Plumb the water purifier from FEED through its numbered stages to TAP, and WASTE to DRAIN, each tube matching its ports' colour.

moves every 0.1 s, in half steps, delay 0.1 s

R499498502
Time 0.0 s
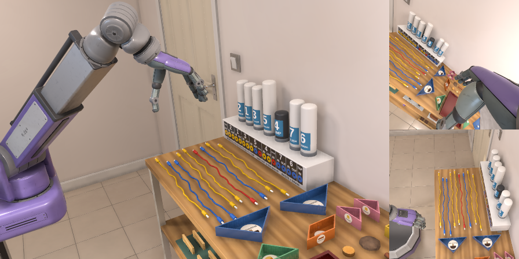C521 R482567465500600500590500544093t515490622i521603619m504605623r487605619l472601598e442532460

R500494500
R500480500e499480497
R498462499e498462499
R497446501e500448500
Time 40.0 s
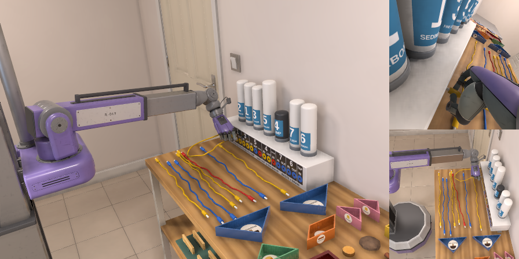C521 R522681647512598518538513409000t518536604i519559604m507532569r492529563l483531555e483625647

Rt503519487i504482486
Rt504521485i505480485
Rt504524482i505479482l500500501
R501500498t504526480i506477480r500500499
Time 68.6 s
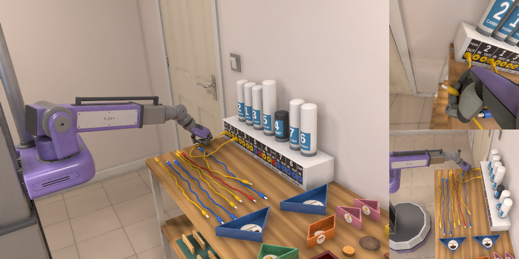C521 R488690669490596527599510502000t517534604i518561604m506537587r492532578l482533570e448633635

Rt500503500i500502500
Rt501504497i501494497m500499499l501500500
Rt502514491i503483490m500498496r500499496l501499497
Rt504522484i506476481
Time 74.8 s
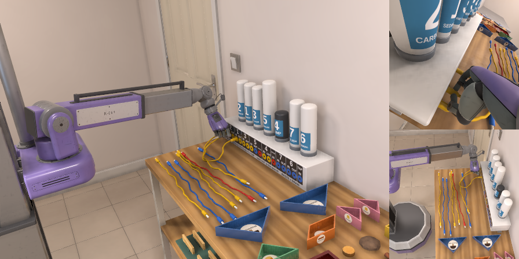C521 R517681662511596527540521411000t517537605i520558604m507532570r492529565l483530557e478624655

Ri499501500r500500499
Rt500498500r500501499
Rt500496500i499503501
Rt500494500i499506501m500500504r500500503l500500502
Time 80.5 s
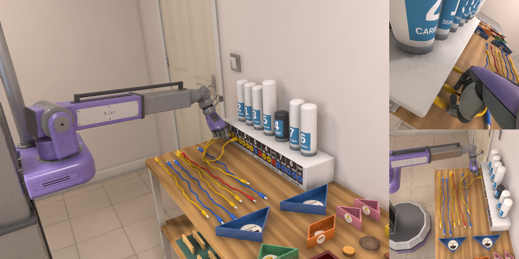C521 R514682661509597521541516410000t517535604i519561604m506536587r492531579l482532570e476625657

Rt500502500i500496499
Rt500502500i500501500
Rt501503500
Rt501502498i501496498
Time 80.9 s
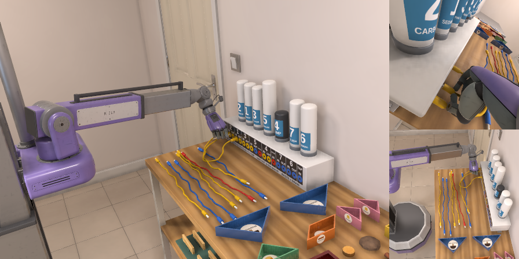C521 R514682661510597521541516410000t517537604i519560604m506536587r492531579l482532570e476625657

Rt501509494i502488493m500499496r500499496l500500497
Rt502511492i503486491m500498496l501499496
Rt502512492i503487492m500498496r500499496
R504498500t503516490i503486491m500498496r500499496l502499496
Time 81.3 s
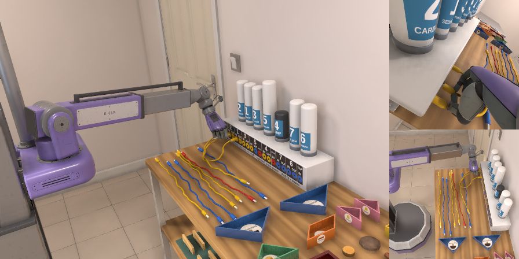C521 R514682661510597521541516410000t517537604i519556602m506534583r492531575l483531567e476625657

R511498504500502500500t503519487i504484489m500498496r500499496l501500496
R518498509500506500500t503521484i504482486m500499496r500499496l501500496
R521500512500510500500t505524481i505480483m500499496r500499496l501499496
R522500515500512500500t506526478i506478480m500499496r500499496l501500496
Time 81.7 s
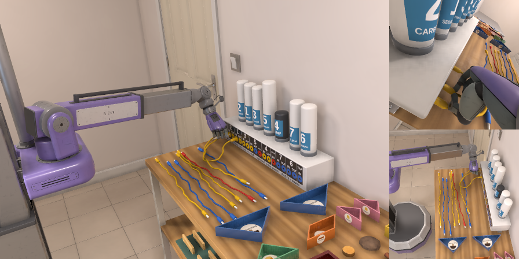C521 R515682661510597521537515409000t514539604i519556603m506533578r492529571l484531562e478626658

R521498517500512500500t507526477i506477478m500499496r500499496
R524498516501508498500m500499496r500499496l500500498
R519500512500504500500t508526476m500499496r500499496l500500498
R518502509
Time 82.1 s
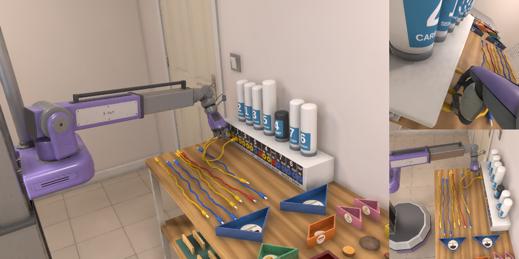C521 R516682662512597520531515406000t513540604i519556603m507532574r492528568l484531558e480626660

R517504511m500500497r500500497
R517506511
R517506513
R514506514
R513506516
R513504516
R515502516
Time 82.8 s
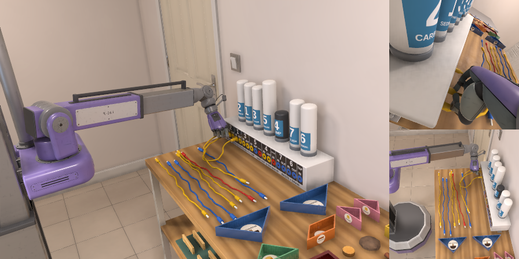C521 R516682662512597520531515406000t513541604i519557602m507532571r492528566l484531557e480626661

hold
R517502513
R512502507502494501500t509522481i506477482m500501501r500501499l500500502
R504500501500488500500t507511490i503487492m500502506r500501504l500500505
R497498497500486500500t505497499i500501500m500504513r499501506l499501511
R495498496t504490501i499507502m500503510r499502511l499501508
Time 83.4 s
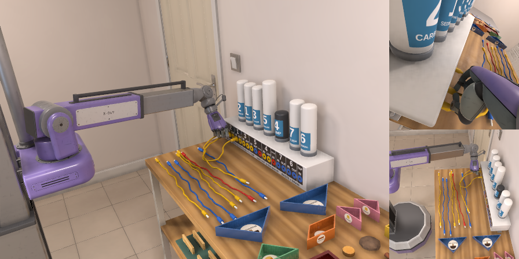C521 R516682662512597521533516407000t513541604i519557603m507532572r492529566l483531558e479626660

R491498495501496498500t503489502i498509503m500501505r499502508
R484496492503496493500t502491502i498509503m500501503l500501502
R475494488504494489500t501494501i499503501m500501503r500501502l500501505
R470490484505494487500t501498499
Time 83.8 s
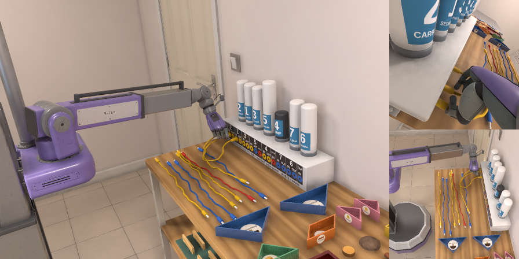C521 R514682661514597522538516409006t518530605i518566605m507535583r491531577l482532566e473625656

R475488486506496489500t500501499i500498500m499501503
hold
R495496496
R499498497m500500501
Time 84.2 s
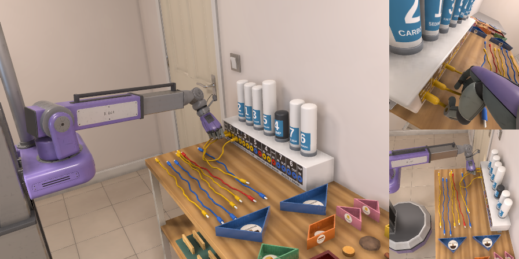C521 R510680659518595525541516410006t518530604i518565605m506536586r491531578l482532570e468625653

hold
Ri500501500
R496492494t500499500
R491484490
R484476479501504498500
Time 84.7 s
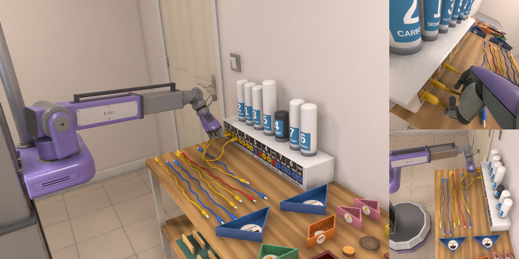C521 R509679659518595525541516410006t518530604i518566605m506536587r491531578l482532570e467624652

R481472465501510498500
R487472439498522499500
R495476417498532499500
R509484392497544501500
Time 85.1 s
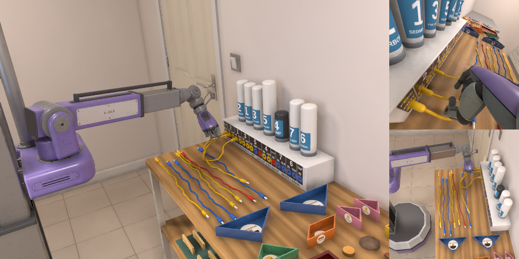C521 R507675649522595522530515406006t518529604i518566605m506536587r491531578l482532570e466620646

R518492379497552501500
R526498369497558501500
R527500367498560499500
R527498365496560499500
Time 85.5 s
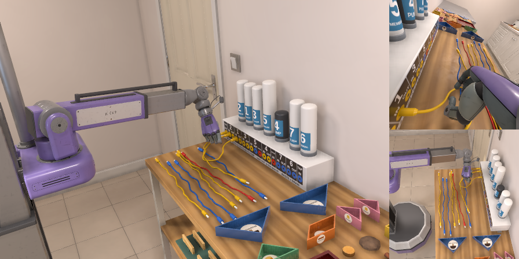C521 R511674625528595512495515401006t518529604i518566605m506536587r491531578l482532570e475619632

R529498368496560500500
R529500368496560500500
R529504368497560501500
R527512371497556501500
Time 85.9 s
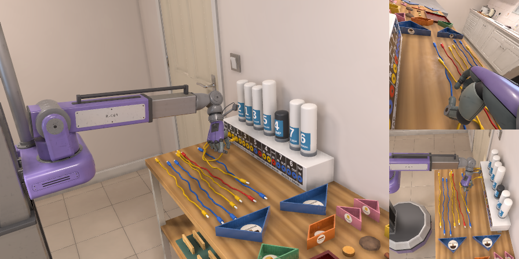C521 R517674599530595499457513410006t518529604i518566605m506536587r491531578l482532570e488620615

R527520378497554503500
R523524393497546503500
R519524411497540501500
R513520437498528499500
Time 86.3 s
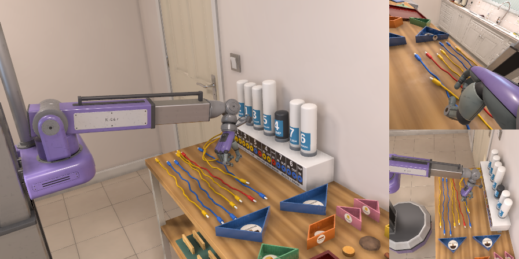C521 R522678578527596489431511428006t518529604i518566605m506536587r491531578l482532570e501624599

R507514458498518499500
R503506480500508500500
hold
hold
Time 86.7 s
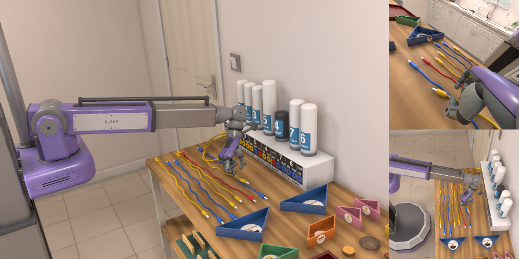C521 R523681573526596486425511434006t518529604i518566605m506536587r491531578l482532570e504626594

R498498499
hold
R504504495497498501500
R512512485497496503500
R519522479497496503500
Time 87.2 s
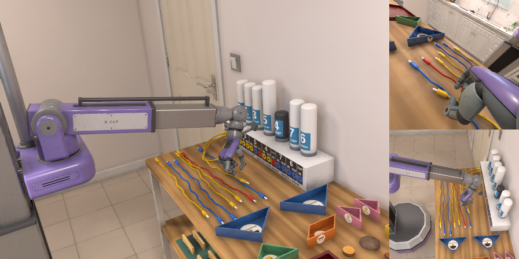C521 R524682572525596485426509433006t518529604i518566605m506536587r491531578l482532570e505627594

R519528477497496503500
R515528484497496503500
R509524493
R507514503
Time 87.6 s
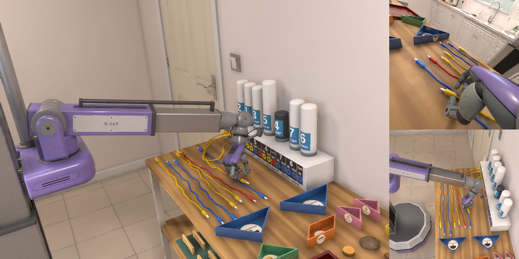C521 R527687569524596484428507431006t518529604i518566605m506536587r491531578l482532570e509633592

R510506508
R513504511503500499500
R512506509503500497500
R507510505503500497500
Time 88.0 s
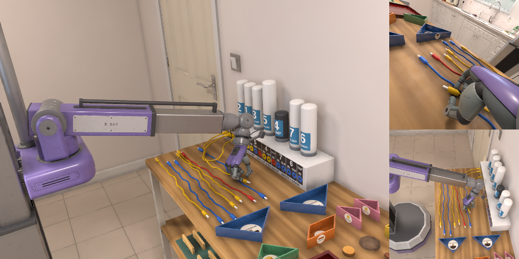C521 R529689571524596485428508431006t518529604i518566605m506536587r491531578l482532570e511634593

R501512503504500495500
R500510500
R498504499
hold
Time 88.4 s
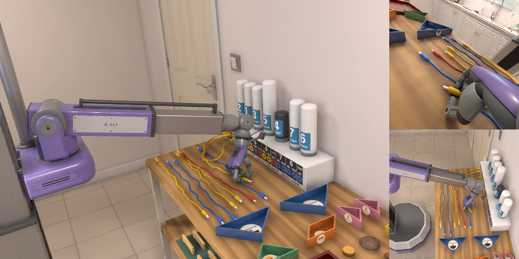C521 R529690571526596487428510432006t518529604i518565605m506536587r491531578l482532570e510635593

Rt500502500i500499500
Rt500505500i501496500
hold
Ri500496500
Rt500502499i500496499
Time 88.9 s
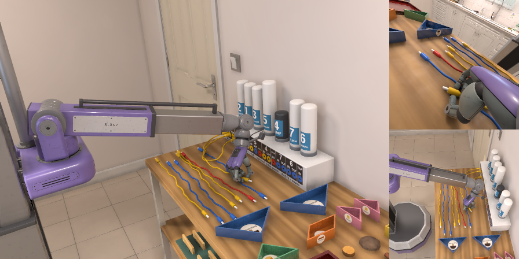C521 R529690571526596487428510432000t518534604i519562604m506536587r491531578l482532570e510635593

Ri500498500
Rt500502497i501495497r500500499
Rt502513492i503486491m500499496r500499496l501500498
Rt503523485i505478483m500498496l501499496
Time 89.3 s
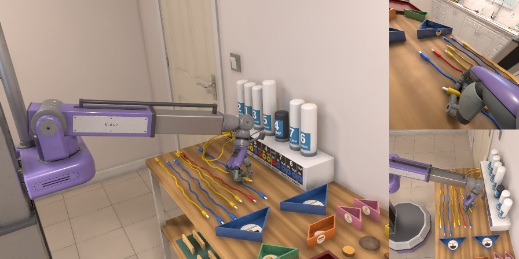C521 R529691571526596487428510432000t518534604i519560604m506536587r491531578l482532570e510635593

Rt503525483i505478481m500498496r500499496l502499496
Rt502523485i505480485m500498496r500499496l502499496
Rt502521486i503485490m500498496r500499496l502500496
Rt502517489i502489494m501499496r500499496l501499496
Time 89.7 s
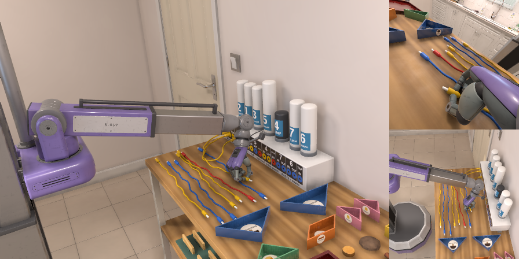C521 R529691571526596487428510432000t518535605i520556602m506534581r492530574l483531565e510635593

Rm501499496r500499496l501499496
Rm500499496r500499496l500499496
Ri503487491m500499496r500499496
R499498497m500499496r500499496
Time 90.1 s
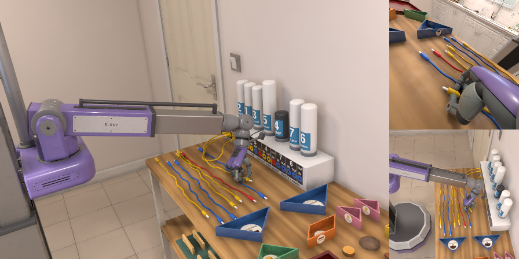C521 R529690571526596487428510432000t518536605i519557603m507532576r492529570l484530559e510635593

R499494497m500500496r500500496l500501499
R499484497t502518487i503486491r500500496l500501499
R498470499m500500497l500501499
R499456504500498500500m500501497r500500497
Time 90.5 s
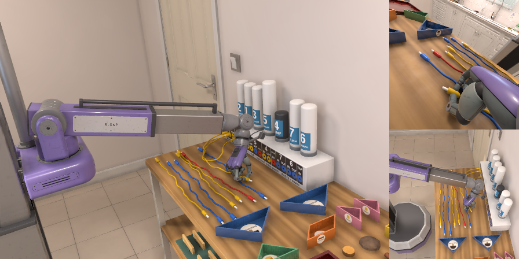C521 R529689571526596487428510432000t518536605i519557603m507532572r492528566l483531557e510634593

R495444513501492498500
R489440530503482499500
R479444550503470497500
R474452574506456496500
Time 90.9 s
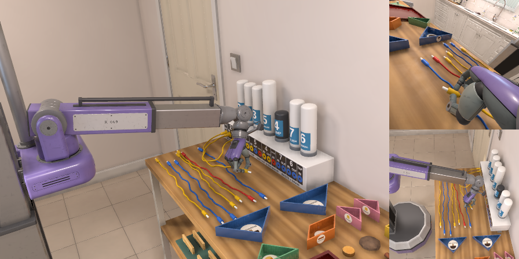C521 R528679575528596490433511426000t518536605i519557603m507533570r492528565l483531556e505623597

R469466589506446496500
R464478600508440497500
R463488604508438497500t502519485i503485490r500501498
R463492604510436497500t502521484i503484489
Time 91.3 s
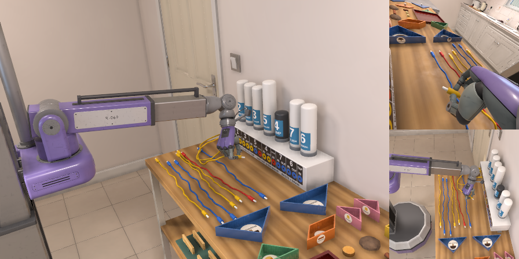C521 R524673590531595502458515410000t518536605i519557603m507533570r492528565l483531556e493619606

R465496604510436497500t503523481i504481486
R465500604511436500500t504525479i505479484
R466504602511438500500t504527475i505478481
R469506599511440500500
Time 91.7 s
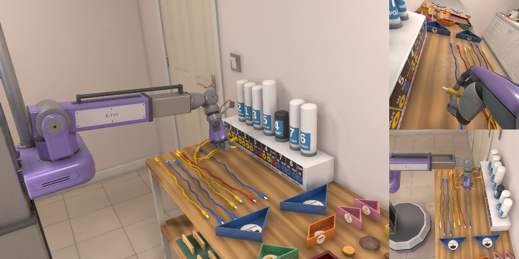C521 R516673613526594522504522402000t518536605i519557603m507533570r492529564l483531556e475617618

R478510592508446501500i505478482
R494516579507456503500
R510524564506468502500
R526528544504482500500
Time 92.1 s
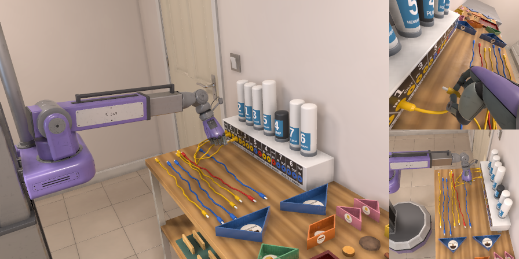C521 R512675630517593532533526409000t518536605i519557603m507533570r492529564l483531556e470618624

R536530531
R534524517502498501500
R524516509
R514508503
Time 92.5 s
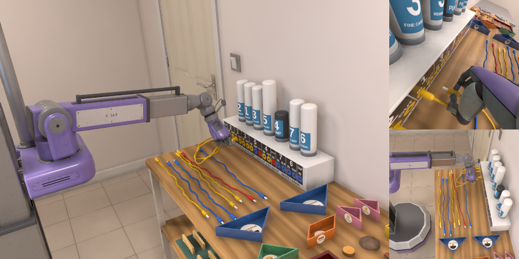C521 R518680637514593535540527413000t518537605i519557603m507533570r492529564l483531556e475623628

hold
hold
hold
R510498502500504500500
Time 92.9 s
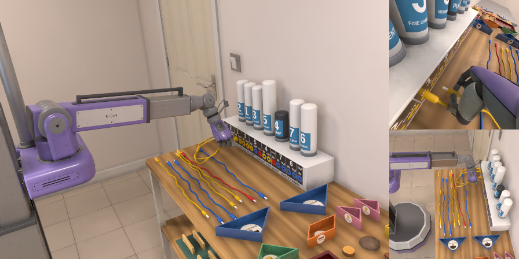C521 R520682638514592535540527413000t518537605i519557603m507533570r492529564l483531556e477624629

R519498505500508500500
R525498507500510500500
R522498508500508500500t504527474i505478483
R517498506
